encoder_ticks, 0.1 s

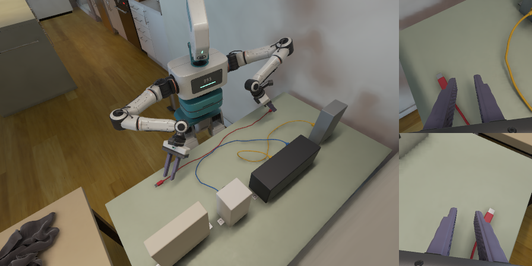R joints 99 66 -102 123 -126 103 114, 462 -422 80, 34 -57 -75, -86 -51 -1, 31. L joints 121 46 -123 134 -97 104 156, 364 332 82, 18 60 -78, 96 -27 1, 31. Torso joints 370. Base. Camera 1036 -492 964, -62 28 -74, 49 87 -8
3178,2793,885,3447,611,3216,3347,31,3423,2567,649,3571,942,3229,3821,31,370,0,0,2048

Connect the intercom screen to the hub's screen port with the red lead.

3175,2797,852,3437,625,3252,3434,31,3399,2583,633,3576,970,3244,3915,31,369,0,0,2048
